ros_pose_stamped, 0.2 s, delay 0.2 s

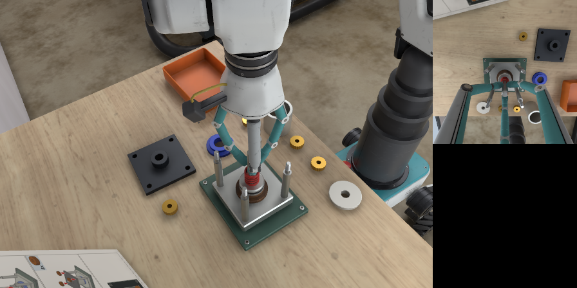R 564 95 112, 0 0 -100, -49 -87 0, 9, tips 0 -11 199, 10 5 199, -10 6 199. Camera 750 373 594, -26 -56 -79, -86 51 -8
pose: {position: {x: 0.5640, y: 0.0946, z: 0.1124}, orientation: {x: -0.967, y: 0.253, z: 0.001, w: 0.000}}
gripper: {position: 0.0093}
thumb: {thumb_x: 0.0000, thumb_y: -0.0108, thumb_z: 0.1989}
index: {index_x: 0.0097, index_y: 0.0053, index_z: 0.1992}
middle: {middle_x: -0.0098, middle_y: 0.0056, middle_z: 0.1994}

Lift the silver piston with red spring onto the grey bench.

pose: {position: {x: 0.5620, y: 0.0978, z: 0.1558}, orientation: {x: -0.967, y: 0.253, z: 0.001, w: 0.000}}
gripper: {position: 0.0000}
thumb: {thumb_x: 0.0000, thumb_y: -0.0023, thumb_z: 0.1964}
index: {index_x: -0.0003, index_y: -0.0006, index_z: 0.1953}
middle: {middle_x: 0.0007, middle_y: -0.0013, middle_z: 0.1949}
